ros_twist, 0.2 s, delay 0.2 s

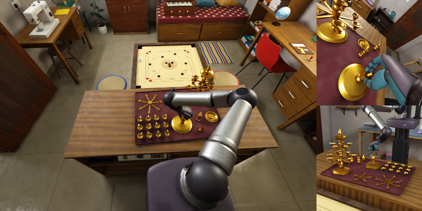R 488 -77 897, 0 1 -100, -13 -99 -1, 20, tips 13 27 124, 24 61 124, 6 63 125, -10 43 56, -22 42 51. Base. Head -6 54. Camera 15 146 1717, 58 -6 -81, -10 -100 0

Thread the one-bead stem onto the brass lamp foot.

twist: {linear: {x: 0.002, y: 0.001, z: 0.000}, angular: {x: 0.01, y: 0.00, z: -2.00}}
gripper: {position: 0.005}
thumb: {thumb_x: 0.010, thumb_y: 0.001, thumb_z: 0.001}
index: {index_x: 0.000, index_y: 0.000, index_z: 0.000}
middle: {middle_x: 0.000, middle_y: 0.000, middle_z: 0.000}
ring: {ring_x: 0.000, ring_y: 0.000, ring_z: 0.000}
little: {little_x: 0.000, little_y: 0.000, little_z: 0.000}
cmd_vel: {linear: {x: 0.000, y: 0.000}, angular: {z: 0.00}}
head: {pan: 0.00, tilt: 0.00}
